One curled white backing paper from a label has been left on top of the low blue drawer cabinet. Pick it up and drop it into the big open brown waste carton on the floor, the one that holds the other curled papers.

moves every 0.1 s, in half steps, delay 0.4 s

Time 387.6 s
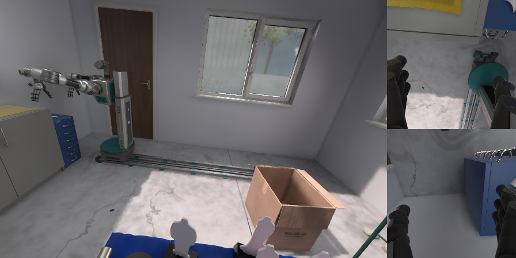C522 R124618749500600500492500400126t500425645i523574647m500574647r477574647e163571825 L143602621500600500507500600126t500576645i523426647m500426647r477426647e214543576

hold
B501500504
B502500515
B505500529
B507500543
B509500554
B511499563
B512498568
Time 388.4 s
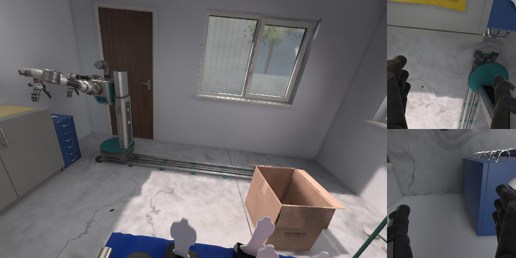C522 R122618743500600500497500400126t500425645i523574647m500574647r477574647e157571820 L147601615500600500503500600126t500576645i523426647m500426647r477426647e219543574

B512498571
B511497570
B511497566
B510497559
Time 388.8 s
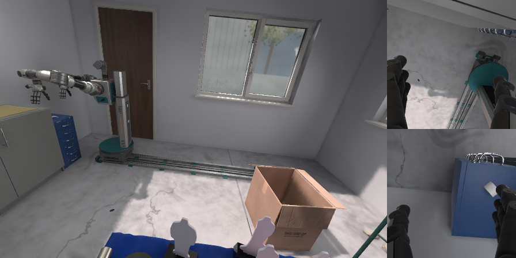C522 R116618716500600500516500401126t500425645i523574647m500574647r477574647e136571799 L165602596500600500484500599126t500576645i523426647m500426647r477426647e243543569

B507496550
B505498538
B504499525
B502499511
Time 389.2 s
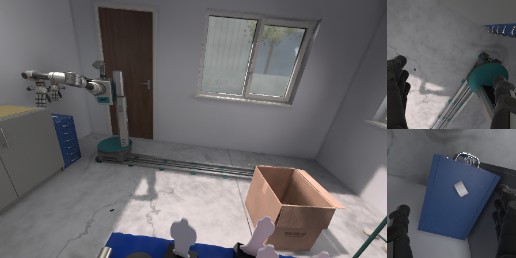C522 R116618688500600500536500407126t500425645i523574647m500574647r477574647e118571773 L188602580500600500464500593126t500576645i523426647m500426647r477426647e270543570

hold
hold
hold
hold
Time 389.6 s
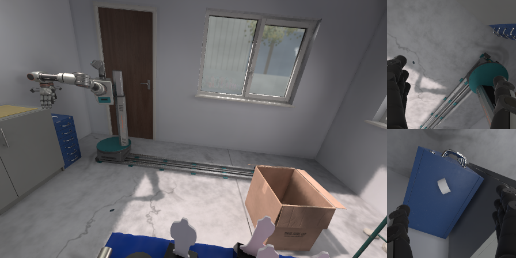C522 R117618677500600500544500410126t500425645i523574647m500574647r477574647e112571762 L198602575500600500456500590126t500576645i523426647m500426647r477426647e281543572

hold
hold
hold
R490512508492496494500t500505500i500495500m500495500r500495500
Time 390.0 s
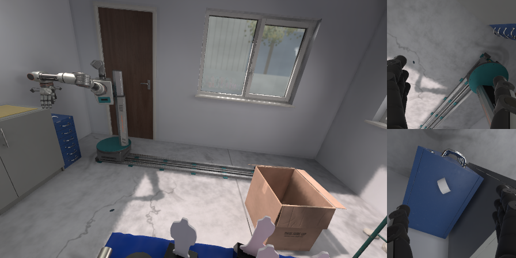C522 R117618677500600500543500410126t500425645i523574647m500574647r477574647e113571762 L198602576500600500456500590126t500576645i523426647m500426647r477426647e281543572

R479526517483492489500t500510500i500490500m500490500r500490500
R472534524479490484500t500511500i500489500m500489500r500489500
R468538527478488483500t500510499i500489499m500489499r500489499
R466540526475486483500t500508499i500489499m500489499r500489499
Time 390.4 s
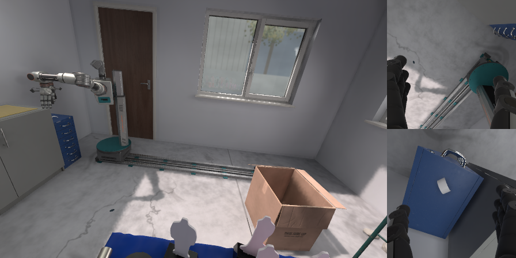C522 R117619678501600498544497410126t500426645i523572647m500572647r477572647e112572765 L198602576500600500456500590126t500576645i523426647m500426647r477426647e281543572

R469542525473486482500t500506500i500489500m500489500r500489500
R468542527474488481500t500506500i500495500m500495500r500495500
R465542527476488482500t500507500i500495500m500495500r500495500
R466542526475488483500t500508500
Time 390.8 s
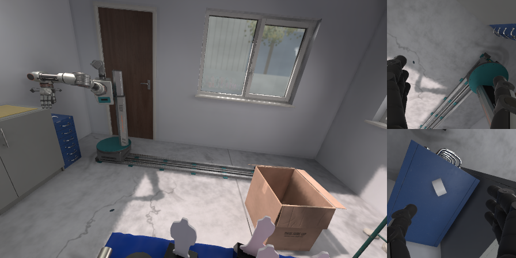C522 R110627683515597481551476417101t500438645i523557647m500557647r477557647e112582779 L198602576500600500456500590126t500576645i523426647m500426647r477426647e281543572

R469542525475488483500t500505500i500494500m500494500r500494500
R468542527476486482500t500499499i500499500m500499500r500499500
R469542525476486482500t500502499
R472536520478490486500t500511500i500495500m500495500r500495500
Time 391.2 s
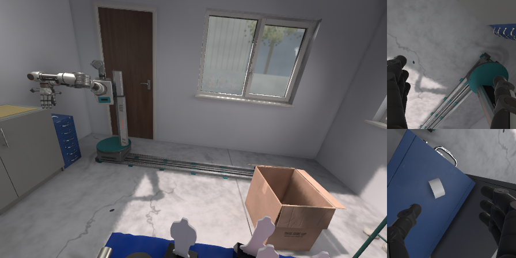C522 R103636689531589465554454430087t500445645i523550646m500550646r477550646e114592790 L198602576500600500456500590126t500576645i523426647m500426647r477426647e281543572

R480526516483492489500t500503500i500501500m500501500r500501500
R489514509
hold
R500500500500500500500
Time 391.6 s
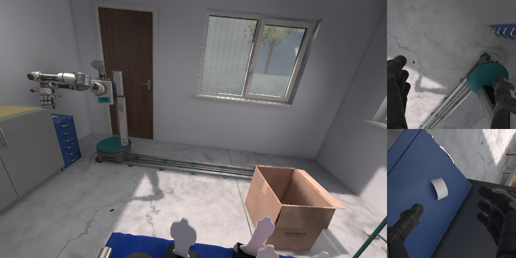C522 R097645694545576453552435445081t500449645i523548646m500548646r477548646e116601794 L198602576500600500456500590126t500576645i523426647m500426647r477426647e281543572

hold
hold
R501506496t500502500i500497500m500497500r500497500
R501514491t500508500i500491500m500491500r500491500
R501518488t500511500i500488500m500488500r500488500e498500489
